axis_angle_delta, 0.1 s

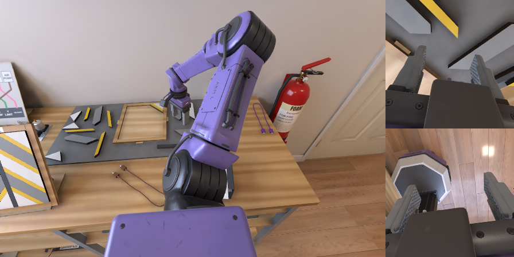R 377 -312 146, 0 0 -100, 0 -100 0, 94. L 42 683 67, 0 1 -100, 62 -79 0, 66. Base. Head 86 45. Camera 56 81 595, 5 71 -71, 100 -7 0

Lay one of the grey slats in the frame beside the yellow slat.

right position: 0.0 0.0 0.0
left position: 2.6 -2.8 -0.6; rotation: -0.02 0.00 -1.00 22.5
base: 0.0 0.0 0.0
